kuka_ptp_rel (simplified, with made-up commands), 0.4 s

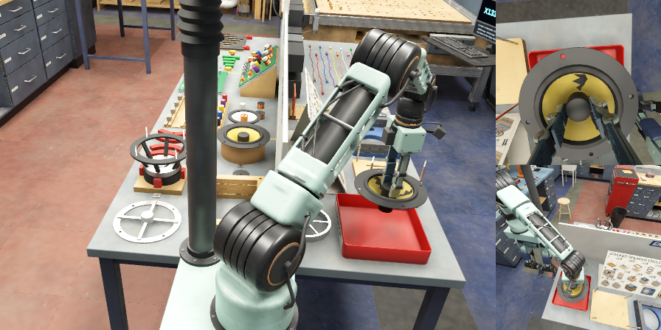R joints -48 46 14 74 -11 61 52, 364 501 170, 0 0 -100, 20 -98 0, 40. Torso joints 437. Base. Camera 33 -528 831, -4 85 -53, 100 8 4

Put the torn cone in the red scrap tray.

PTP_REL {A1 -0.68, A2 5.38, A3 -0.92, A4 0.98, A5 -1.19, A6 -6.44, A7 -0.47}
GRIP(34.3)
